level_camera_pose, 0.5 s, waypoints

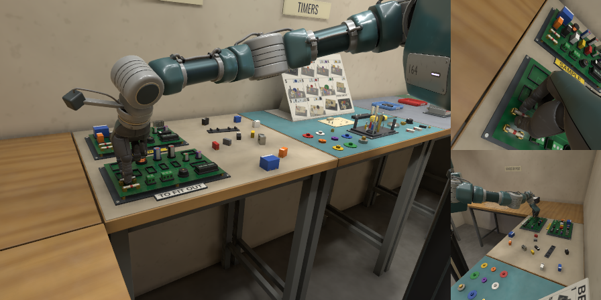R -199 297 548, 8 98 -18, -50 19 84, 1, tips 16 34 125, 16 54 126, 6 45 64, -10 42 58, -21 41 52. Base. Camera 1178, 2 38 93, 100 -5 0
R450574387508598482450519584001t500500500i500500500m500500500r500500500l500500500 B500500500

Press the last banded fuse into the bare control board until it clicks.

R451571386500600499449500586006t500498499i499507499m500500507r500499503l501497505
